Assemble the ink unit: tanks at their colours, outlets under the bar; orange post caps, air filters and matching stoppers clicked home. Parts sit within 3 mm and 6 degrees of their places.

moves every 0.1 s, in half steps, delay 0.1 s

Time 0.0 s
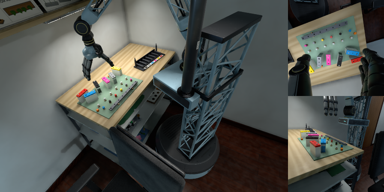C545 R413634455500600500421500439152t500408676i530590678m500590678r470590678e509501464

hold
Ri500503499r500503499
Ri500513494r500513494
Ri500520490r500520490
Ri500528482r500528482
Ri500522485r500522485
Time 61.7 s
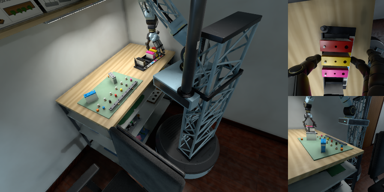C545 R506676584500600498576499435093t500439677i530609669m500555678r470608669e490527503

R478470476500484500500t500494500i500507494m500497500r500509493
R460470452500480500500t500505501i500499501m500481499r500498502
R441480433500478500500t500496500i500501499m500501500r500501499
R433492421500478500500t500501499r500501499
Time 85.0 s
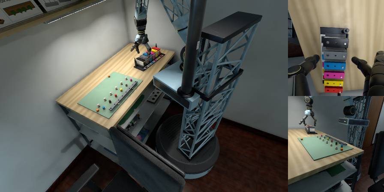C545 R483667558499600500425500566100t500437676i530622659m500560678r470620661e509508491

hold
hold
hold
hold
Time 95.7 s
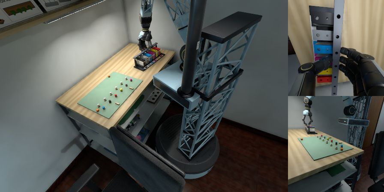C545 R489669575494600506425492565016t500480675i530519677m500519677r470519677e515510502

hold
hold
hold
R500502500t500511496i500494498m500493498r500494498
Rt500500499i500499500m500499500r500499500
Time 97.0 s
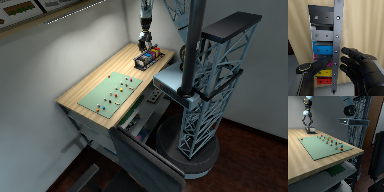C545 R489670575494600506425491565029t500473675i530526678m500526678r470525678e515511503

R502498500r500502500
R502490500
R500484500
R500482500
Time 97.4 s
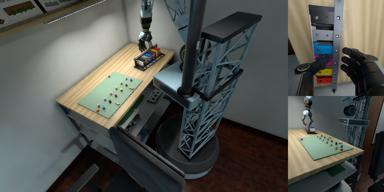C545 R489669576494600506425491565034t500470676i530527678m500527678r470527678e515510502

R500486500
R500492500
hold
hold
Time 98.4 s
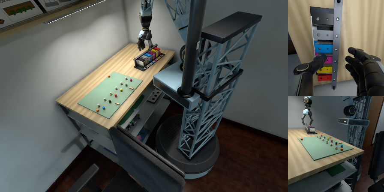C545 R489666576494600506425491565074t500452681i530557684m500549683r470556683e516509501

Rm500525495
Rt500486495i500515489r500516489
Rr500510492
Rt500497498m500500499r500509493
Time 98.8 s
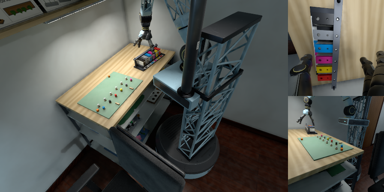C545 R489666576494600506425491565152t500411678i530621660m500590679r470616664e516509501

R499492496t500503499m500495500
R494482489t500508500m500492500
R480484464500498500500t500510500m500490500e493488468
R463498436500496500500t500511500m500490500
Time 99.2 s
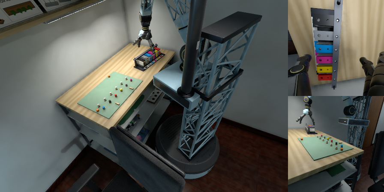C545 R488665575494600506425491565150t500412676i530625657m500586679r470625657e517508499

R450508414498494498500t500509499m500490499
R446510405t500507499m500490499
R445510401498494500500t500506500m500489500
R445510401498494500500t500506500m500489500
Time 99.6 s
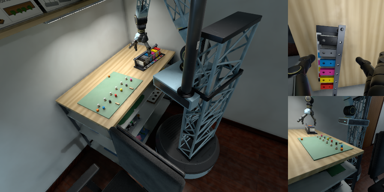C545 R479665558494600505423492563126t500423676i530625657m500572678r470625657e513505490

R445510401498494500500t500507500m500489500
R443510400498494500500t500508500m500489500
R443510398498494498500t500508500m500489500
R443510400498494498500t500508500m500488500e471500446
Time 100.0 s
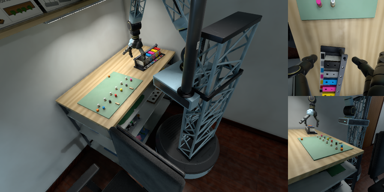C545 R467668537494600504420493560106t500430676i530625657m500560678r470625657e510504480

R443510400498494500500t500509500m500488500e471502448
R445512401498494500500t500509500m500488500
R444512403500494500500t500509499m500488500
R445510401500494500500t500509500m500488500
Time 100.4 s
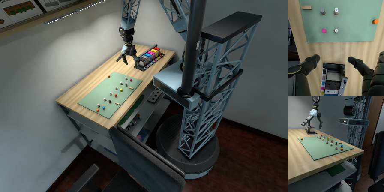C545 R455670516496600504418494556083t500439676i530625657m500546678r470625657e503504469

R445510401498494500500t500509500m500488500
R444510403498494500500t500510500m500488500
R442510402498494500500t500511500m500490500
R443510398498494500500t500512500m500495500
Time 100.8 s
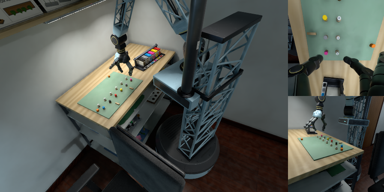C545 R443672496496600503415495553060t500449676i530625657m500532678r470625657e498506458

R443510398498494500500t500512500m500496500
R445512401498494500500t500512500
R442510402498494500500t500512500e473520444
R444510403498494500500t500502499m500497499
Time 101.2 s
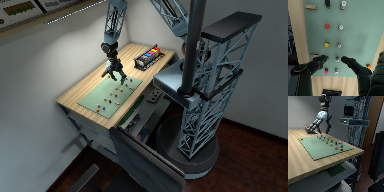C545 R431674475497600503413496549041t500462676i530625657m500526678r470625657e492509447

R445510401498494500500t500508498i500497502m500486496r500496503
R443510400498494500500t500502500i500499500m500501500r500499500
R444510403500494500500t500504500m500503501
R442510402500494500500t500503501i500502498
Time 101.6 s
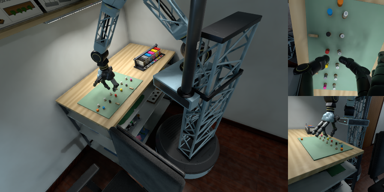C545 R419677454498600501411497546025t500469675i530623658m500518676r470622659e487514435

R445510401498494500500t500504499i500500501m500495498r500500501
R444510403498494502500t500500501i500501500m500501500r500501500
R451512412498496502500t500501500m500501500
R457514423498496500500m500504501e480532456
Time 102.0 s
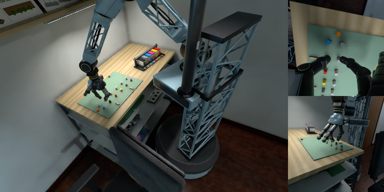C545 R407679433498600501409498542025t500472675i530625657m500521677r470625657e482520425

R469516446500496500500e482528464
R478516464t500501500r500502498e485520479
R489512480r500502498e489512492
R494508491e494506497
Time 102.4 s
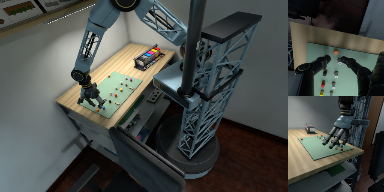C545 R400682420499600501408498540029t500472676i530625657m500524677r470623659e478526417

R499504496e498504500
hold
Rr500503497
hold
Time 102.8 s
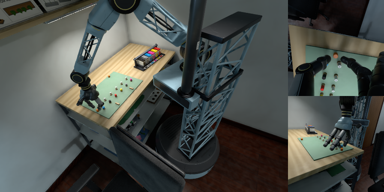C545 R399683419498600501408498540029t500472676i530625657m500524677r470623659e477527416

hold
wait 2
R500510500
R500522500t500501500m500500501r500502498
R502528500t500505500m500496501
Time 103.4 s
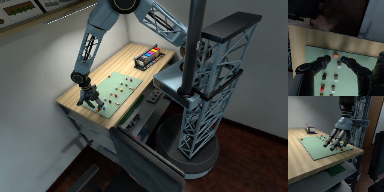C545 R399685419498600501408498540029t500472676i530625657m500524677r470622659e477528416

R502524502t500508500m500492500
R502512502t500510500m500495500
Rt500505500m500494500
Rt500505500m500496500
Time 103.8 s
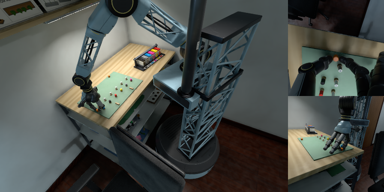C545 R399689419498600501408498540016t500479676i530625657m500519678r470621660e474530416

Rt500502499i500499501m500493498
R500498500500498500500t500507497i500496504m500487495r500499501
R500490500500494500500t500510495i500491507m500482492r500495504
R502474502500490500500i500491507r500492506
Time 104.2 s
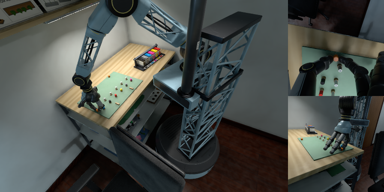C545 R399688419498600501408498539013t500481676i530623659m500517678r470620661e474530416

R510452514500484500500t500511496i500492506m500482493r500491507
R519438532500476500500i500492506r500492506
R532448561500476500500i500492505r500492505
R542466585500478500500i500492505m500483493r500496503e529460556
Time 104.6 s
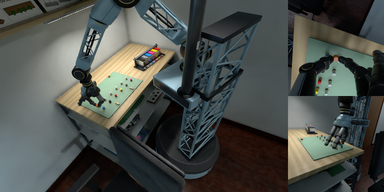C545 R402678424498600501403498526012t500481675i530612667m500516678r470611668e479524421

R547482598498480498500i500492505r500498501e524466559
R549486598498482498500i500492505r500496502e522470561
R549486598500484498500i500492504r500499501e523472563
R549486598500482500500e524474561
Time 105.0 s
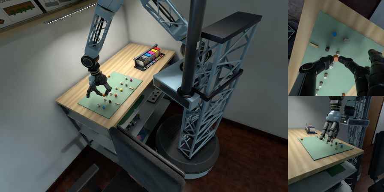C545 R412674444498600500401498512012t500481675i530602673m500516678r470603674e485516433

R549486598500482500500e526476560
R549488598500482498500i500496502e526478560
R547488598502482498500
R547486598502484498500
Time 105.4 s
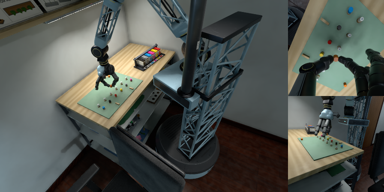C545 R422672464498600500400498498012t500481675i530597675m500516678r470606672e490510447

R549486598500484498500
R549486598500482500500
R550488596500482500500
R550488596500482498500
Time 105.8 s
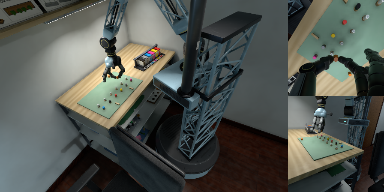C545 R432669485498600500401498485012t500481675i530595677m500516678r470606672e497507459

R547488598500484498500
R547488598500484500500
R549486598502482500500
R549486598502482500500
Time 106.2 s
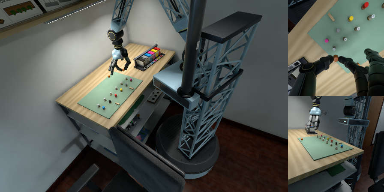C545 R443666505498600499404498473012t500481675i530595677m500516678r470606672e503505471

R547486598500482498500
R547488598500482498500e525500541
R549488598500484500500e525500539
R548488594500484500500
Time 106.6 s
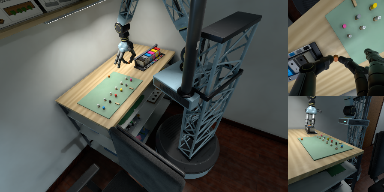C545 R453664526499600499408498460012t500481675i530595677m500516678r470606672e510504481

R544492585502486500500
R534498571502488500500
R524504549502490498500
R516508533500494498500
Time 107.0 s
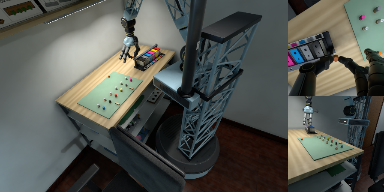C545 R461662542498600499413498451012t500481675i530595677m500516678r470606672e515505489

R509508518
R504506509500498500500
hold
R500502500502500500500
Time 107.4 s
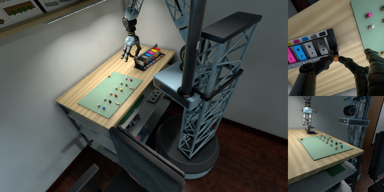C545 R463664546499600499414498448012t500481675i530595677m500516678r470606672e515506493

hold
hold
hold
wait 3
R500500500500500498500
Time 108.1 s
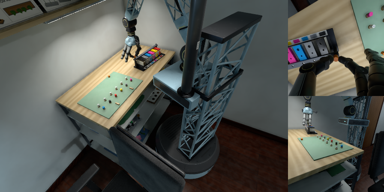C545 R463664546499600500414499449012t500481675i530595677m500516678r470606672e515506492

R500502500
R500504502
R500506502
R500506502
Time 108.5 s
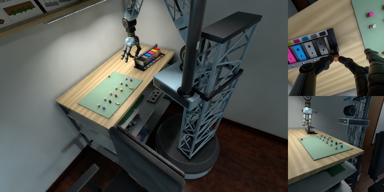C545 R463665546500600500414500449012t500481675i530595677m500516678r470606672e514506492

R500506502
R500506500
R500504500
hold
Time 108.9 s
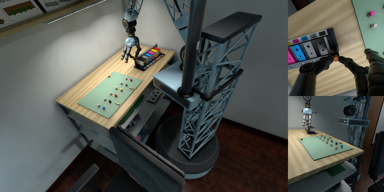C545 R463666546500600500414500449012t500481675i530595677m500516678r470606672e513507493

hold
hold
R500504500t500506498m500491497r500501499
R500508500t500499500m500499500r500501500
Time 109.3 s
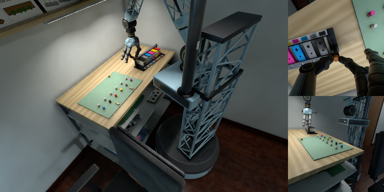C545 R463666546500600500414500449012t500481675i530595677m500516678r470606672e513507493

Rm500501500
Rt500499500r500502499
Rt500499500m500501500
Rr500499501
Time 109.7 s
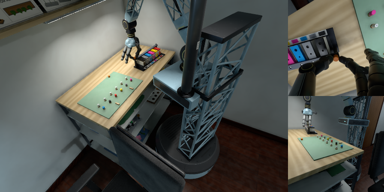C545 R463667546500600500414500449016t500479676i530595677m500518678r470606671e512507494

Rt500495500i500502499m500505500r500501500
Rt500493500i500516491m500507500r500509493
Rt500494500i500519489m500506500r500513491
R500498500t500497500i500519488r500515489
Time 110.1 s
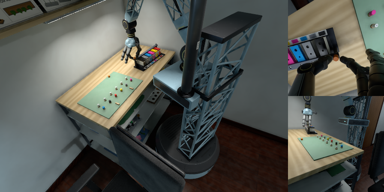C545 R463667546500600500414500449025t500475676i530602673m500523678r470609669e513507494

R500488500i500515489r500511491
R496478497i500512491r500507494
R472480485i500509493r500504496
R443492469
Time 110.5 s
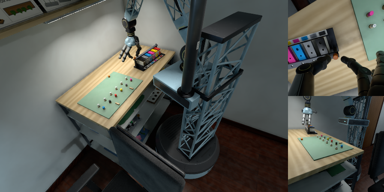C545 R462664546499600500414499449029t500473676i530622660m500525678r470623659e514506493

R416510457
R405524450r500501499
R393540442497498504500t500511498e430534492
R400540447
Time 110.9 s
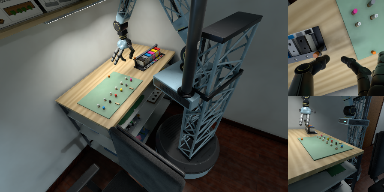C545 R445667537500600500414500449032t500470676i530624657m500525678r470624657e506509490

R406532449t500502500
R404532448
R404532448
R406532449
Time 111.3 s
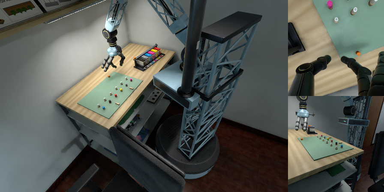C545 R424674526500600499414499448029t500473676i530624657m500525678r470624657e491517487

R417530455
R429530463
R452526475
R468524484
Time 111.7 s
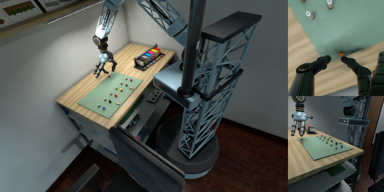C545 R408680517500600499414499448029t500473676i530624657m500525678r470624657e480525483

R483516491
R491510494
hold
hold
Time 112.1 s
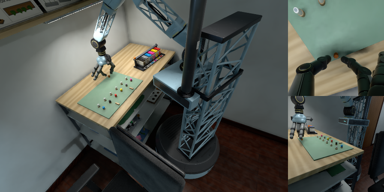C545 R404684515499600499414499448029t500473676i530624657m500525678r470624657e476529483

hold
hold
R500500500
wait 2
R500510500
R502520500t500502500m500497500
R502526502t500505500m500494500
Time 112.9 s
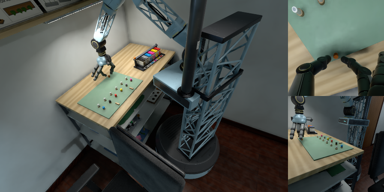C545 R404685515499600499414499448029t500473676i530624657m500525678r470624657e475530483

R502522500t500505500
R500514500t500505500m500494500
Rt500505500m500494500
Rt500505500
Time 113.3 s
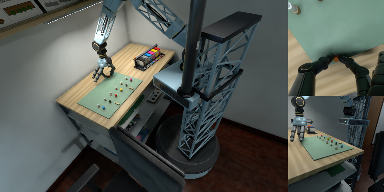C545 R404689515499600499414499448018t500478676i530624657m500519679r470624657e474532484

Rt500502499m500496498
R500500500t500506498i500496503m500491496r500496503
R500490500t500511496i500493506m500484493r500493506e503494492
R502474500t500512495i500493506m500483493r500492506
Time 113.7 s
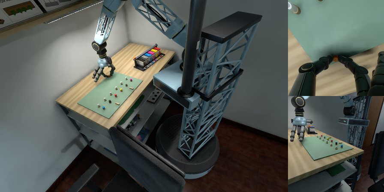C545 R404689515499600499414499448014t500479676i530622659m500516678r470622658e474532484

R512450510t500512495i500492506r500492506
R530438524i500492506r500492506
R553448544i500492506m500483493r500492505
R573468558t500511496i500492505r500492505
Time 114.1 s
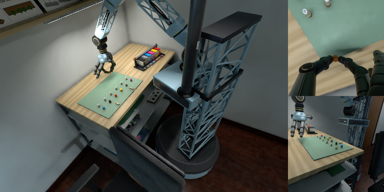C545 R408678519499600500414499448012t500480675i530613666m500516678r470613666e479526483

R583482570i500492505r500492505
R585484570i500493504r500492504
R585486568i500493504r500493504e545478530
R585486570i500494503r500493504e544480528
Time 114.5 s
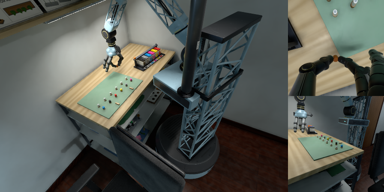C545 R425674532498600499414498448012t500480675i530604672m500516678r470603671e490520490

R585488570e546482529
R587488570i500496502r500495503e547484531
R585488568i500496502r500495502e545486530
R583486568
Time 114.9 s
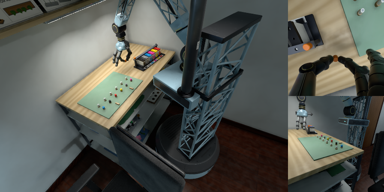C545 R443672547499600499414498448012t500480675i530599675m500516678r470597675e500516496

R583486568
R585486570
R585486570
R585486568
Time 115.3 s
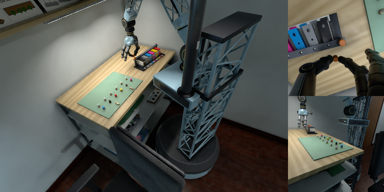C545 R461669562499600499414498448012t500480675i530596676m500516678r470594676e510513503

R585488568
R585488568e537498523
R585488570
R583486568
